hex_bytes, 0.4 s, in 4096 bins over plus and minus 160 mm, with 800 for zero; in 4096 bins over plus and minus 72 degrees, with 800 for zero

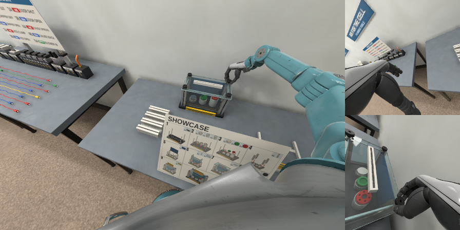R 353 427 603, 0 100 0, -41 0 91, 20, tips 15 29 124, 24 64 126, 6 65 126. L -479 178 142, 0 100 0, 34 0 -94, 96, tips 15 12 123, 21 -106 124, 4 -106 125. Base. Head -20 52. Camera 1390, 0 79 62, 100 0 0

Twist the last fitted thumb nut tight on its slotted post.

8038048078057FDBBEF1C8048247F77F27E57F48037E87F8800800800800800800000800800800800800800800800800800800800800800
